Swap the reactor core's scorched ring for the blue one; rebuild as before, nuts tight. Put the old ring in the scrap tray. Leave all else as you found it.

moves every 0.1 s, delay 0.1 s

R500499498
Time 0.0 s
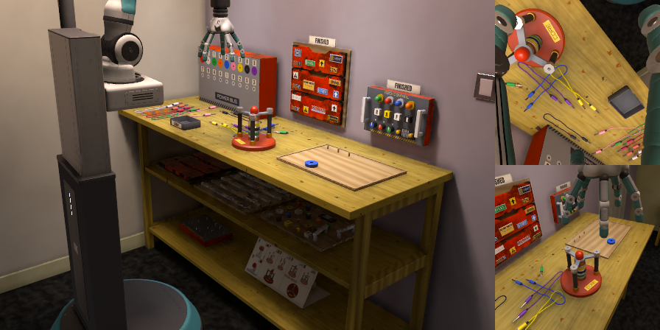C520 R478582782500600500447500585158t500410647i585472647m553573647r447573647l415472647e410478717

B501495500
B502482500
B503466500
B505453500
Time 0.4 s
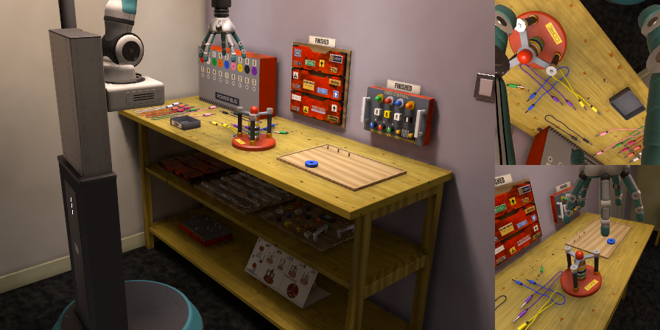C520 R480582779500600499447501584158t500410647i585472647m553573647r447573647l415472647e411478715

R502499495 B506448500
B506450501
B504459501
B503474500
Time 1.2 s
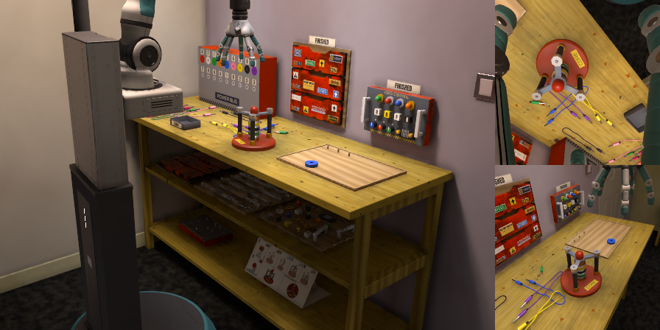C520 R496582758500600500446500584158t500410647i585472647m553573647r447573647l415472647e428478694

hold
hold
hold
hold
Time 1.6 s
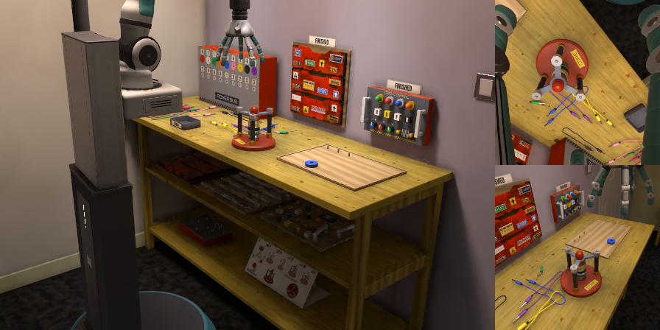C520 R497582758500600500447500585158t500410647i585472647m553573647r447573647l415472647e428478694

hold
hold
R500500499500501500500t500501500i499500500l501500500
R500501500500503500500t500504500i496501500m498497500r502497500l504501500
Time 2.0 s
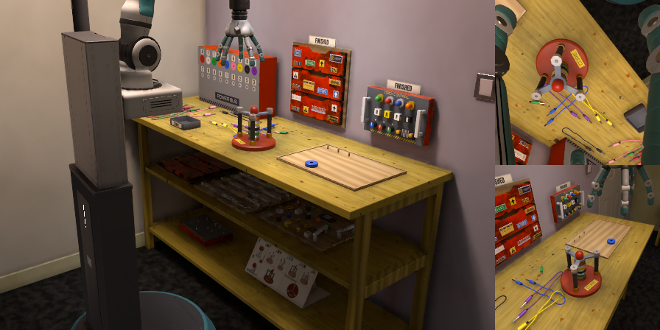C520 R496582758500600500447500585158t500410647i585472647m553573647r447573647l415472647e428478694

R501502501500504500500t500507500i493502500m496494500r504494500l507502500
R501503502500506500500t500509500i491503500m494492500r506492500l509503500
R501505504500508500500t500510500i491503500m494491500r506491500l509503500
R501506506501510500500t500508500i490503500m494491500r506491500l510503500
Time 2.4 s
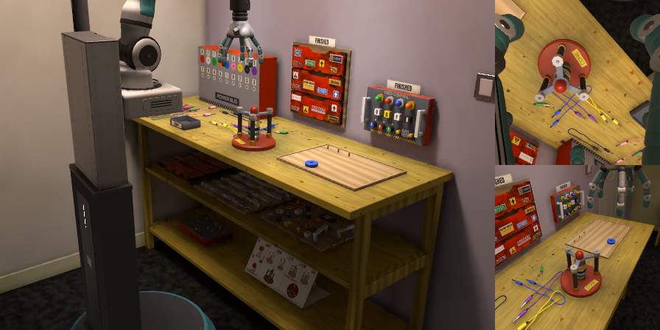C520 R497583759500600499453500588145t500419647i576475647m547565647r453565647l424475647e429479695

R502508508501513500500t500506500i490503500m494491500r506492500l510503500
R502509509500516500500t500505500i490504500m493491500r507491500l510504500
R503511511500518500500t500506500i490504500m493491500r507491500l510504500
R503512513500519500500t500507500i490504500m493491500r506491500l510504500
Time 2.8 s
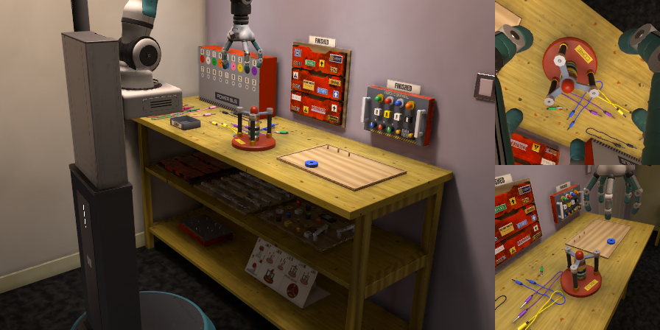C520 R498587764500600499472500596122t500428647i564479647m540554647r460554647l436479647e432480698

R503514514500521500500t500508500i490503500m494492500r506492500l510503500
R503515515501523500500t500508500i496501500m497497500r503497500l504501500
R503515515501524499500t500508500i496501500m498497500r502497500l504501500
R503514515500524499500t500499500i499500500m499499500r501499500l501500500
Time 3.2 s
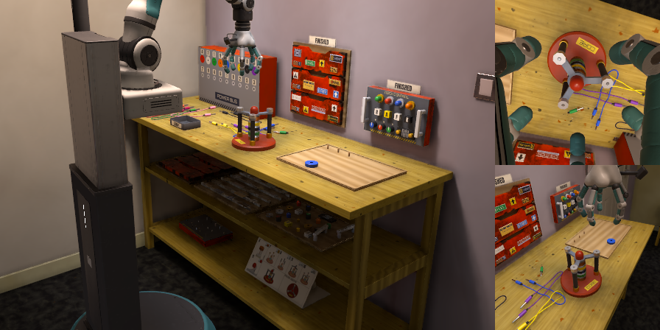C520 R499594771499600500504500600102t500438647i555482647m534547647r466547647l445482647e437482704

R503515515500524500500t500506499i484505497m490486497r510486497l516505497
R504515515501523500500t500501500i499500500m500499500r501499500l501500500
R504514514501522500500t500504500
R503512513501521500500t500503500i506498501l494498501
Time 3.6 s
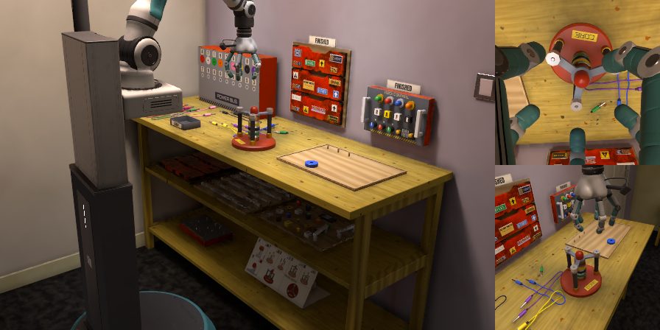C520 R501600778500600500538500592090t500442647i548484646m530541646r471541646l452484646e442486711

R502511511500519500500m502503500
R502510510500516500500
R502508508500513500500
R501507507501512500500
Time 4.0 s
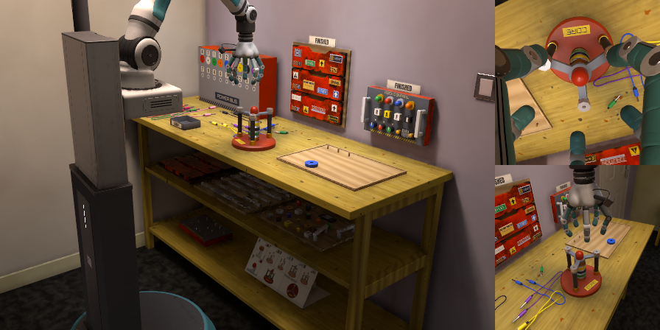C520 R502605783499600499561501579095t500445647i552483647m533545647r468545647l448483647e445489716

R501505505501509500500
R501503503500506500500
R501502502500505499500
R500501501
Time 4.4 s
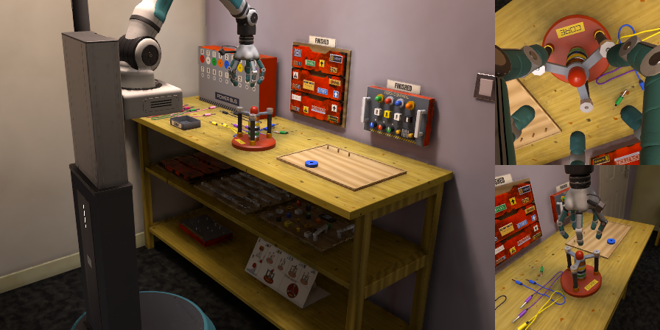C520 R503608786499600500571501571095t500445647i552483647m533545647r468545647l448483647e447491719

R499500500500502500500
hold
hold
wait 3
R499498496
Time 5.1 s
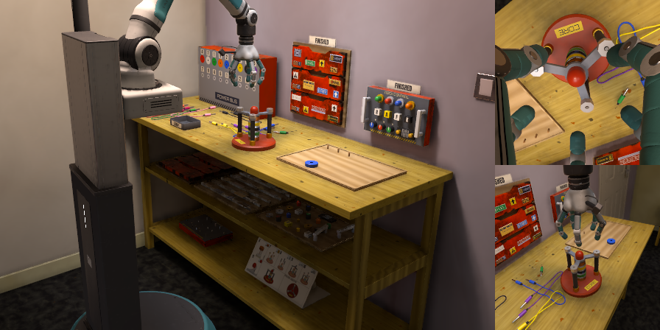C520 R503608786500600499573501569095t500445647i552483647m533545647r468545647l448483647e447492720

hold
hold
hold
R501500499501502500500t500502500i498501500m499499500r501498500l502501500
R501501499501505500500t500505500i495502500m497496500r503496500l505502500
